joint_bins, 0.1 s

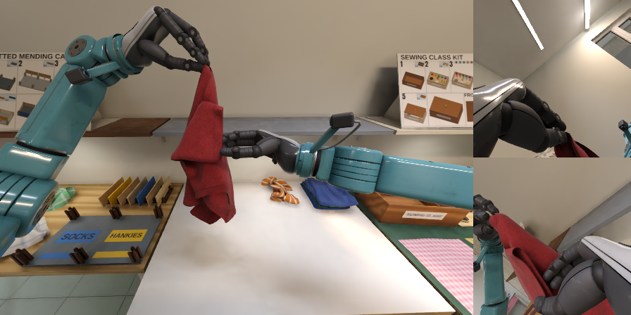R joints 106 49 -89 123 31 -8 157, 448 22 1244, -24 97 0, 97 24 0, 23, tips 15 26 124, 21 66 125, 4 64 125. L joints 96 26 -36 69 142 -69 -43, 491 63 1391, -12 -87 -47, 7 46 -88, 0, tips 15 -38 125, 22 -50 126, 4 -47 126. Torso joints 283. Base. Head 0 28. Camera 169 0 1367, 89 0 -46, 0 -100 0

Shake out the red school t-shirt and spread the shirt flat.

127 128 129 128 128 127 127 46 128 129 128 128 127 128 128 127 128 128 128 128 128 128 128 128 0 128 128 128 128 128 128 128 128 128 128 128 128 128 128 128
